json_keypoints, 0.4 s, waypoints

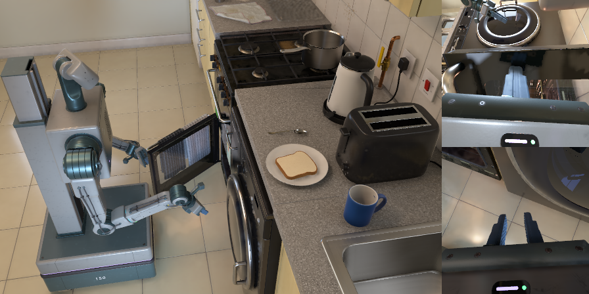R 508 -142 391, 49 26 -83, 45 -89 -1, 28. L 290 308 298, 56 -83 8, 17 2 -99, 0. Camera 393 -1428 1861, 12 75 -65, 99 -16 -1
{"right": {"points": [449.3, -172.4, 490.3, 497.6, -120.4, 390.7, 519.3, -162.9, 390.4]}, "left": {"points": [223.3, 407.1, 288.3, 291.6, 308.0, 287.8, 288.2, 307.6, 307.5]}}

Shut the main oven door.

{"right": {"points": [449.3, -172.6, 490.2, 497.7, -120.5, 390.6, 519.3, -163.0, 390.3]}, "left": {"points": [283.6, 311.8, 294.8, 362.4, 221.1, 286.9, 359.8, 219.3, 307.1]}}
